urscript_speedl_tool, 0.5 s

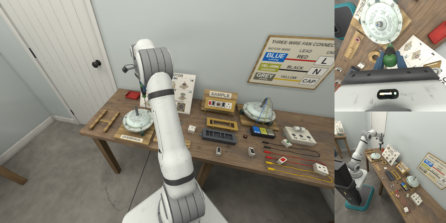R -151 456 710, 0 100 1, -52 -1 86, 31. Base. Head -35 43. Camera 706, 0 68 74, 100 0 0

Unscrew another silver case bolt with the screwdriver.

speedl(in_tool([0.064, 0.053, -0.005, 0.01, 0.00, 2.17]), a=5)
rq_move(205)
set_base([0.000, 0.000, 0.000])
set_head([0.00, 0.00])
